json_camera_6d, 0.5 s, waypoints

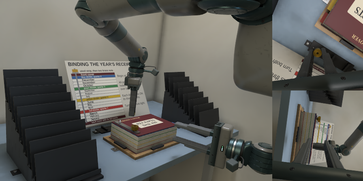R 141 140 784, -83 -19 53, 9 -97 -21, 40. L -18 98 1048, -10 97 22, -11 21 -97, 25. Base. Camera 383, 10 -97 -21
{"right": {"position": [0.141, 0.140, 0.784], "rotation": [-0.552, 0.124, -0.824, 0.091, -0.974, -0.208], "gripper": 0.040}, "left": {"position": [-0.018, 0.098, 1.048], "rotation": [0.989, 0.119, -0.086, -0.110, 0.209, -0.972], "gripper": 0.025}, "base": [0.000, 0.000, 0.000]}

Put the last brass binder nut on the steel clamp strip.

{"right": {"position": [0.141, 0.140, 0.784], "rotation": [-0.553, 0.125, -0.824, 0.091, -0.974, -0.209], "gripper": 0.040}, "left": {"position": [-0.030, 0.059, 0.963], "rotation": [0.959, 0.028, 0.281, 0.267, 0.234, -0.935], "gripper": 0.000}, "base": [0.000, 0.000, 0.000]}
